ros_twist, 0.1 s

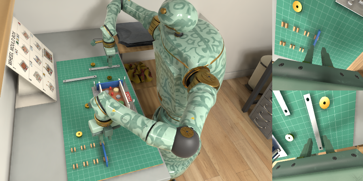R 389 -256 49, 0 0 -100, -2 -100 0, 34. L 518 263 78, 0 -1 -100, -99 -16 0, 24. Base. Camera 598 775 867, -25 -67 -70, -95 29 6

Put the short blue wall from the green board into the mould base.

right_twist: {linear: {x: 0.000, y: 0.000, z: 0.000}, angular: {x: 0.00, y: 0.00, z: 0.00}}
right_gripper: {position: 0.034}
left_twist: {linear: {x: 0.029, y: 0.092, z: -0.012}, angular: {x: 0.01, y: -0.01, z: -0.39}}
left_gripper: {position: 0.024}
cmd_vel: {linear: {x: 0.000, y: 0.000}, angular: {z: 0.00}}
